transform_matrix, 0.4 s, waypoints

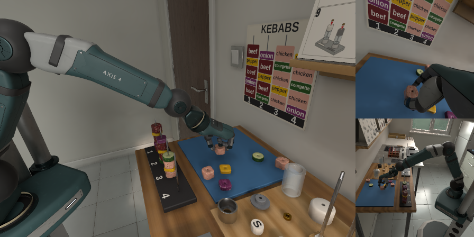R 529 415 51, -8 32 -94, 97 26 0, 17, tips 15 23 124, 15 67 126, 7 44 69. Base. Camera 654 -104 406, -42 81 -41, 90 43 -9
matrix: -0.243 0.966 -0.085 0.529 0.911 0.257 0.322 0.415 0.333 0.001 -0.943 0.051; gripper: 0.017; thumb: 0.015 0.023 0.124; index: 0.015 0.067 0.126; middle: 0.007 0.044 0.069
base: 0.000 0.000 0.000

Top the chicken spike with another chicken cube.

matrix: -0.227 0.971 -0.079 0.488 0.915 0.240 0.325 0.368 0.334 0.002 -0.942 0.122; gripper: 0.002; thumb: 0.016 0.030 0.123; index: 0.016 0.061 0.123; middle: 0.007 0.044 0.066
base: 0.000 0.000 0.001
